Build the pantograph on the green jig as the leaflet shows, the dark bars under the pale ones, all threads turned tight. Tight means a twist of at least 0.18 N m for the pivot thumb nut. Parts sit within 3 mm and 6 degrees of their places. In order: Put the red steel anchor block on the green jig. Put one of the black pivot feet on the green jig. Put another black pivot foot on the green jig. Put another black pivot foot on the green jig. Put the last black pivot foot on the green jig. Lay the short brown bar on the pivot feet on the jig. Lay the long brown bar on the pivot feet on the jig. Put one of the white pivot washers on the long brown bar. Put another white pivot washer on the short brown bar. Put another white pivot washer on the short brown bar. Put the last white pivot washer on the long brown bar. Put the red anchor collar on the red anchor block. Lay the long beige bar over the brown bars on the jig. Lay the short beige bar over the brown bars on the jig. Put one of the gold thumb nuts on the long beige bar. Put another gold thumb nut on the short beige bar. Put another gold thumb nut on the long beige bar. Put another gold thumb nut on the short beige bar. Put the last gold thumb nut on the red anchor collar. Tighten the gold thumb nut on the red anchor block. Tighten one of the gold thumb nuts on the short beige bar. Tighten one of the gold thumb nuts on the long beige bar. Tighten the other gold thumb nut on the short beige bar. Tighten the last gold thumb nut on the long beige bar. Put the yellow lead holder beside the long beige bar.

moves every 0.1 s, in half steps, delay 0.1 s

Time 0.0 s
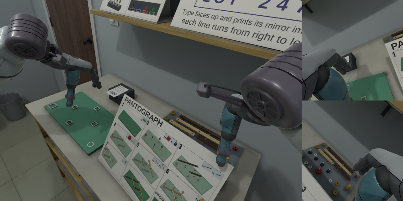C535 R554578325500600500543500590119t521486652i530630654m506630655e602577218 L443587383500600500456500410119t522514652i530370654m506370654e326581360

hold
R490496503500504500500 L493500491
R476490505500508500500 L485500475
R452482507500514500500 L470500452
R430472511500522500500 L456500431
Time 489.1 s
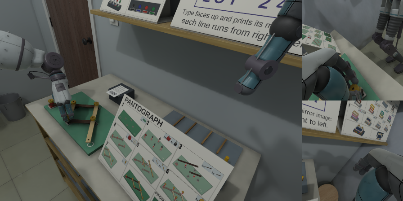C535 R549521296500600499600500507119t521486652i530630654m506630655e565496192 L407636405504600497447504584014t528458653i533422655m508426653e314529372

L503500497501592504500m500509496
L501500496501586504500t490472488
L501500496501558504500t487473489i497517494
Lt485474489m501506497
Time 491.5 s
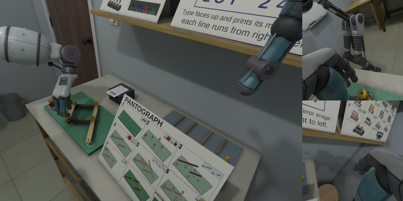C535 R549521296500600500600500507119t521486652i530630654m506630655e565496192 L410626404500600497491503600032t522469653i534415655m509416654e323537381

L528490498500438500500
L532494497502438500500
L534496496502438500500
L534498498501436498500
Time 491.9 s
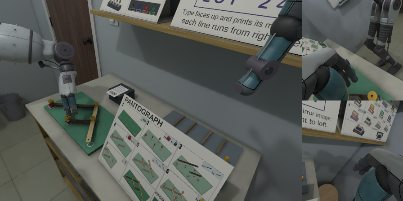C535 R549521296500600500600500507119t521486652i530630654m506630655e565496192 L416624404500600498451502587033t522469653i534415655m509416654e319534377

L536502498501436498500
L538506495501436498500
L540508495501438498500
L544510496502438500500
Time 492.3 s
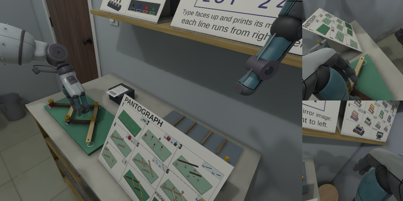C535 R549521296500600499600500507119t521486652i530630654m506630655e565496192 L423624403501600499421501561033t522469653i534415655m509416654e315529372

L547512497502438500500
L547516497502440500500
L545518498504446499500
L536516498503458497500e514480507
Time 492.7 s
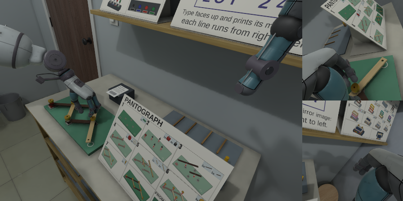C535 R549521296500600499600500507119t521486652i530630654m506630655e565496192 L433627403500600499401500517033t522469653i534415655m509416654e315524371

L528510498501472498500
L514504499501486498500
hold
L500502500
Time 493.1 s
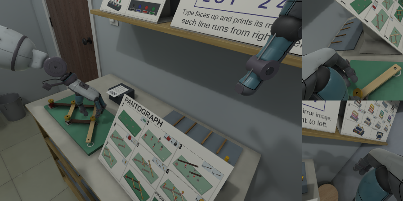C535 R549521296500600499600500507119t521486652i530630654m506630655e565496192 L438629403500600500400500499033t522469653i534415655m509416654e318521373

hold
hold
Le493508497
Le493518497
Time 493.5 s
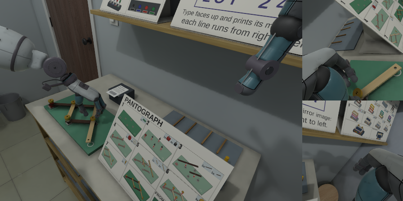C535 R549521296500600500600500507119t521486652i530630654m506630655e565496192 L438629403501600500400501499033t522469653i534415655m509416654e318521373

Le487524495
Le487526495
Le487526495
Le489524496
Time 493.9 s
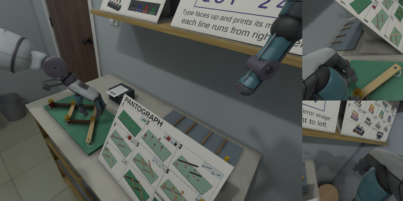C535 R549521296500600500600500507119t521486652i530630654m506630655e565496192 L438629403501600500400501499033t522469653i534415655m509416654e316525372

Le491524496
L500500500500498500500
hold
hold
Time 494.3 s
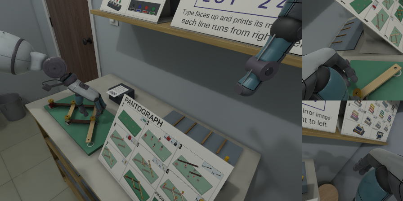C535 R549521296500600499600500507119t521486652i530630654m506630655e565496192 L438629403501600500400501499033t522469653i534415655m509416654e314529371

hold
L499502502500482502500t500499500i500501500m500501500e497494497
L499504502500462502500t500498500
L500504500500454500500t500493498i499503499m500503499e494486491
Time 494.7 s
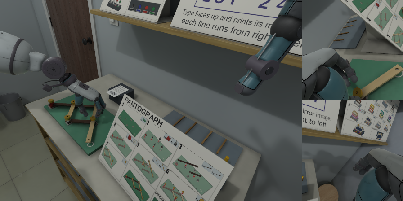C535 R549521296500600499600500507119t521486652i530630654m506630655e565496192 L438629403500600500400500491032t522468653i534416655m509416654e314529371

L501504496500454498500t500499500i499500500m501500500
L501502498502452500500t500496500i500502500m500502500
L500504500502450500500t500493498i500504499m500503499e490520494
L500502502502448500500t500502500i501500500m500500501
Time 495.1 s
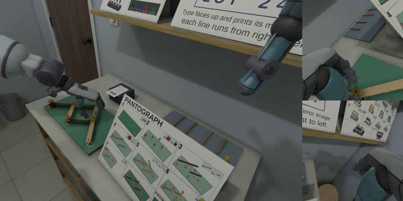C535 R549521296500600500600500507119t521486652i530630654m506630655e565496192 L438630402500600499409500458025t522464653i533418654m509418654e313527369

L500504500500444500500i500499501m500499501
L502504500500434500500
L502506500502426501500t500502501
L502506500502416501500
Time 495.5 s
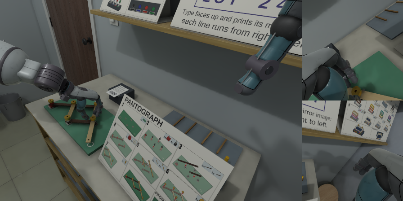C535 R549521296500600500600500507119t521486652i530630654m506630655e565496192 L438631402501600498435499424028t521466653i533418655m509418655e312533370

L502508500502410501500
L502506500502406501500
L501508498501410504500
L501512498501438504500
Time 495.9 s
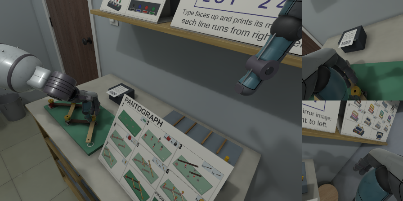C535 R549521296500600500600500507119t521486652i530630654m506630655e565496192 L438632402502600499485499401028t521466653i533418655m509418655e322542381

L502518500
hold
L498506499
hold
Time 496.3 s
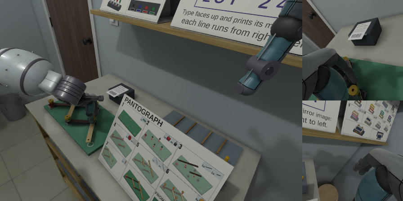C535 R549521296500600499600500507119t521486652i530630654m506630655e565496192 L438635403501600500513500401028t521466653i533418655m509418655e330547387

hold
L502500500
hold
hold
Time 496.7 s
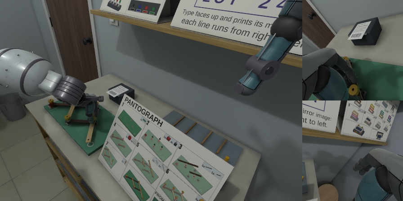C535 R549521296500600500600500507119t521486652i530630654m506630655e565496192 L438635402501600500512500401028t521466653i533418655m509418655e331547387

L502500500
hold
hold
hold
Lt500496500i500504500m500504500
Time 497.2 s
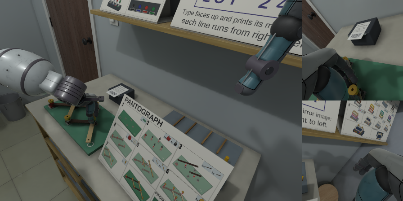C535 R549521296500600500600500507119t521486652i530630654m506630655e565496192 L438635402501600500512500401028t521466653i533418655m509418655e331547388

Lt500494500i500506500m500506500
Lt500494500i500506500m500506500
Lt500497499i500502499m500502499
Lt500494498i500503499m500503498
Lt501490497i499504499m500504498
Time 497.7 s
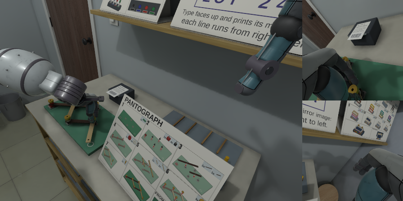C535 R549521296500600500600500507119t521486652i530630654m506630655e565496192 L438635402501600500512500401019t522462654i533423655m509423655e331547388

L500500500500518500500t501488497i499505499m500505498
L498500500500558500500i499505498e443472458
L498498500500590500500t501487497i499506498m499507498
L496498499500604498500t501487496
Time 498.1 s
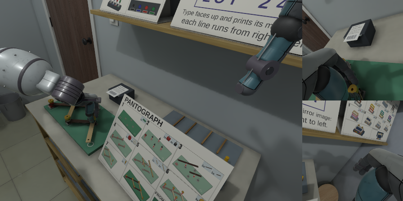C535 R549521296500600499600500507119t521486652i530630654m506630655e565496192 L438635402500600499495499400016t522461653i533424655m509423654e327545384

L496500499500600498500
L498500500500586498500e456456453
L499500502497576497500t499489497
L499500502497568497500
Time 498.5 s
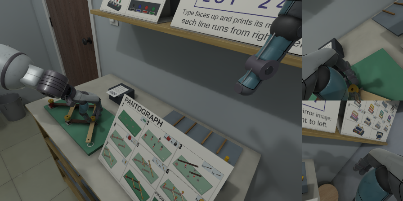C535 R549521296500600500600500507119t521486652i530630654m506630655e565496192 L438635402499600500433499425016t523460653i533423655m508424655e314535373

L499500502499556496500
L499500502500546498500e506474501
L499500502498542499500
L500500502498542499500
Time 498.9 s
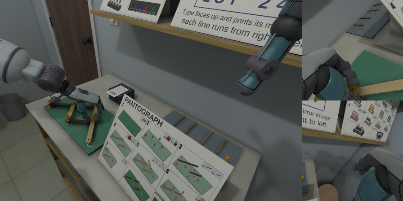C535 R549521296500600500600500507119t521486652i530630654m506630655e565496192 L438635402500600500409500459016t522460653i533424655m508424654e314528371

L500500502498542500500t499489497m500505498e520472514
L500500502500542500500i500506498
L500500502500542500500
L500500502498544499500t498490497
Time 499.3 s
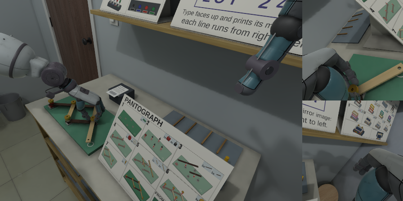C535 R549521296500600499600500507119t521486652i530630654m506630655e565496192 L438635403500600500401500484016t522460653i533424654m508424654e317524373

L500500502498544500500i499505499
L500500502498548500500
L500500502498564500500
L502500501498580500500
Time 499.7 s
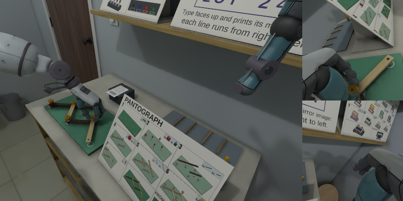C535 R549521296500600500600500507119t521486652i530630654m506630655e565496192 L438635403501600500402500519016t522460653i534424655m508424655e318531376

L502500501500594500500
L502500501500602502500
L502500501499606502500
L504500501499608502500t499491498m501505498
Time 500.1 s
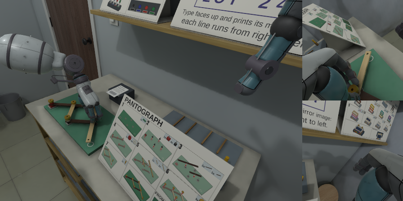C535 R549521296500600500600500507119t521486652i530630654m506630655e565496192 L438635403502600501432501573016t521460653i534424655m508424655e326541384

L504500501499608504500i499504499
L504500501501608504500m500504498
L504500501501578504500
L502500500499536504500t499492498
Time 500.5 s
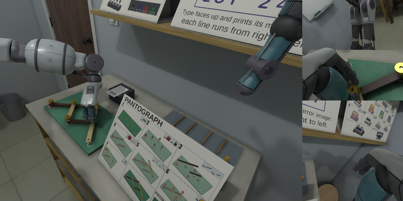C535 R549521296500600499600500507119t521486652i530630654m506630655e565496192 L438635403502600500501500600016t521461653i534424655m509423654e342553394

hold
L502500500500502502500i499504499
L502500500t499494498i499503499m500503499
L502500500500492502500t500498499i500501499m500501499
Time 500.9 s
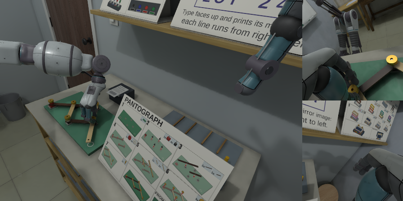C535 R549521296500600500600500507119t521486652i530630654m506630655e565496192 L438635403501600499517500599016t521461653i534424655m509423654e345556396

L500500500500476500500t500500501i501500500m500499500
L500500500500446500500t500501500i500499500
L498500499500412500500
L496500499500392500500i499499500m500499500
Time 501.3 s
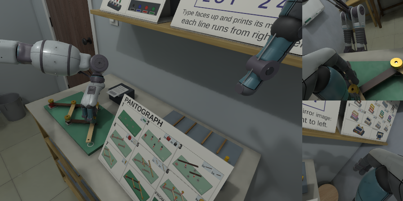C535 R549521296500600500600500507119t521486652i530630654m506630655e565496192 L438635403500600500499500600019t521462654i534423655m509422654e342554394

L496498499501386498500t500501500i500498500m500498500e411434443
L498498499501384496500t500504500i500495500m500496500
L498498499501384496500i500496500
L498500499499400496500
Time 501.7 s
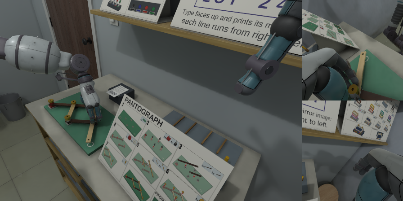C535 R549521296500600500600500507119t521486652i530630654m506630655e565496192 L438635403499600500428499569024t521464653i534420655m509420654e327542384

L500498498501422496500
L500500500501434496500
L498500500501440498500
L498500499501448498500
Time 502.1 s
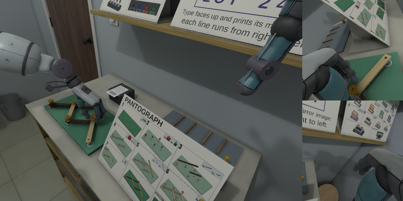C535 R549521296500600500600500507119t521486652i530630654m506630655e565496192 L438635403499600499401500515028t521467653i534418655m509418654e318530376

L499500496501456498500t500499500
L501500498501460498500e503470493
L501498498502460500500e494492491
L500500498500460500500
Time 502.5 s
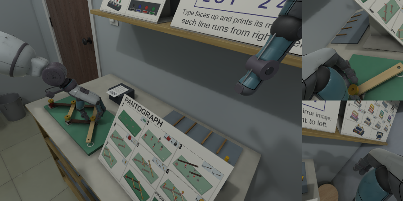C535 R549521296500600499600500507119t521486652i530630654m506630655e565496192 L438635403500600499402500482028t521466653i534418655m509418654e318522374

L500500500500460500500
L500500500500454500500
L502500500502448500500
L502500500502444500500
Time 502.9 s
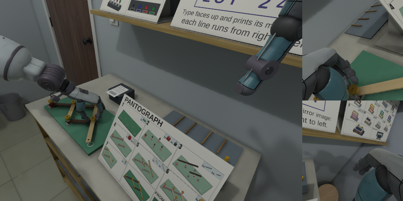C535 R549521296500600500600500507119t521486652i530630654m506630655e565496192 L438635402500600499409500458028t521466653i534418655m509418654e316525372

L502500500502442501500
L500500500502426501500e514546524
L502500500500410502500
L502500500500400502500
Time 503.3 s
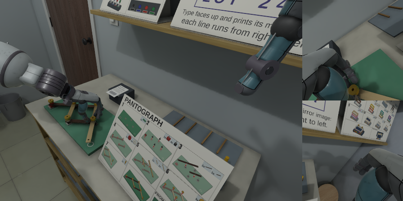C535 R549521296500600500600500507119t521486652i530630654m506630655e565496192 L438635402501600499440500420028t521466653i534418655m509418654e316533374

L502500500500394502500
L501502498501418504500
L501500498501460506500
L500502498501490506500
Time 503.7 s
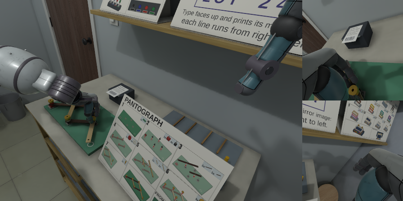C535 R549521296500600499600500507119t521486652i530630654m506630655e565496192 L438635403503600499503499400028t521466653i534418655m509418654e328544385

L498500499
hold
hold
hold
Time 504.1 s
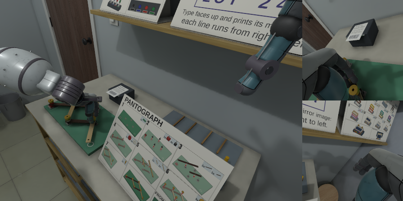C535 R549521296500600500600500507119t521486652i530630654m506630655e565496192 L438635402501600500507500400028t521466653i534418655m509418654e330546387

L500504500
hold
hold
hold
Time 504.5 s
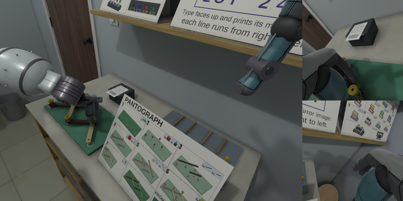C535 R549521296500600499600500507119t521486652i530630654m506630655e565496192 L438635402500600500507500400028t521466653i534418655m509418654e330546387

hold
Lt500498500i500503500m500502500
Lt500495500i500506500m500505500
Lt500495500i500506500
Lt500495500i500504500m500505500
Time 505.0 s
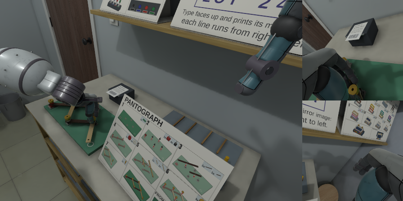C535 R549521296500600500600500507119t521486652i530630654m506630655e565496192 L438635402500600500507500400023t521464653i534421655m509420654e330546387

Lt501497499i500501499m500500499
Lt501492497i499504498m500502498
L500500500500508500500t501488496i499505498m500504498
L500500500500546500500
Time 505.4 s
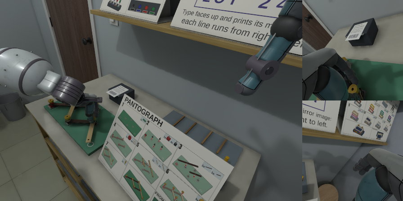C535 R549521296500600500600500507119t521486652i530630654m506630655e565496192 L438636402500600500507500400018t521461653i534423654m509422654e330546387

L498500500500584500500i499506498e427450441
L496498499500602498500t501488497i499506498m500505498
L496498501499602496500
L496498501499588496500
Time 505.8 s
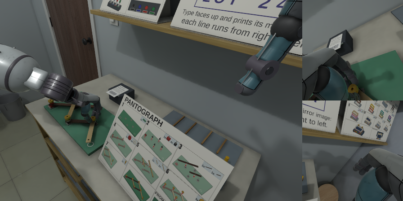C535 R549521296500600500600500507119t521486652i530630654m506630655e565496192 L438636402499600500452499412016t522460653i534424654m509423654e320538378

L499500502498574499500
L499500502498566499500
L499500502498558499500e507462496
L498498500499548496500
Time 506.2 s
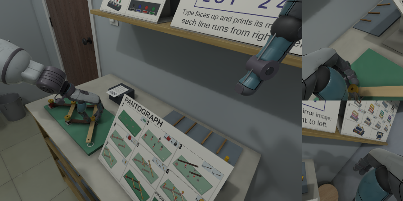C535 R549521296500600499600500507119t521486652i530630654m506630655e565496192 L438636402499600500414499448016t522460653i534423654m509423654e315528372

L500498500500540498500
L500500502498538499500
L500500502498538500500e515486511
L500500502500538500500e501512506
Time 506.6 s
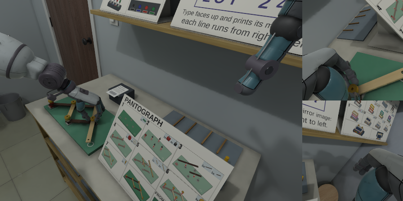C535 R549521296500600499600500507119t521486652i530630654m506630655e565496192 L438635402500600500404500472016t522460653i534423654m509423654e318521373

L500500500500542500500
L500500500498544499500
L500500502498546500500
L500500502498546500500
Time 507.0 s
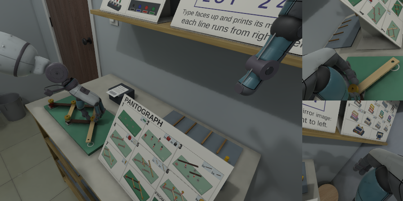C535 R549521296500600500600500507119t521486652i530630654m506630655e565496192 L438635403501600500400501505016t522460653i534423654m509423654e318525374

L500500500500554500500
L500500500500572500500
L500500500500588502500
L502500501499600502500t499489497
